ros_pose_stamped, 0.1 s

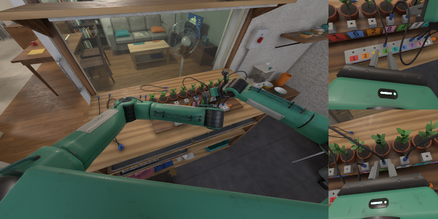R 719 -218 127, 64 31 -70, 43 -90 -1, 25. L 548 -143 111, 70 4 -72, 6 -100 0, 25. Base. Head 6 49. Camera 135 7 599, 65 8 -76, 11 -99 0
right_pose: {position: {x: 0.7193, y: -0.2178, z: 0.1266}, orientation: {x: -0.900, y: -0.201, z: -0.376, w: 0.088}}
right_gripper: {position: 0.0249}
left_pose: {position: {x: 0.5483, y: -0.1426, z: 0.1113}, orientation: {x: -0.926, y: -0.026, z: -0.376, w: 0.010}}
left_gripper: {position: 0.0254}
base: {forward: 0.0000, left: 0.0000, turn_left: 0.000}
head: {pan: 0.113, tilt: 0.854}

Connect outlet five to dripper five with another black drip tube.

right_pose: {position: {x: 0.6869, y: -0.2279, z: 0.1676}, orientation: {x: -0.900, y: -0.201, z: -0.376, w: 0.088}}
left_pose: {position: {x: 0.5123, y: -0.1310, z: 0.1555}, orientation: {x: -0.927, y: -0.007, z: -0.374, w: 0.022}}
base: {forward: -0.0001, left: 0.0000, turn_left: 0.000}
head: {pan: 0.115, tilt: 0.853}
